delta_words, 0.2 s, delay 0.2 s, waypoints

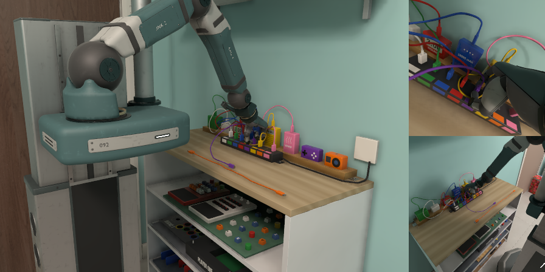R 187 344 1270, -8 97 23, 85 -5 52, 3, tips 18 33 107, 18 59 109, 7 43 67. Base. Camera 376, 0 24 97, 100 -1 0

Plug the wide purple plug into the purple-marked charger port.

R right 0 tipaway 0 open 7t500496499i500505499m499501510 B500500500
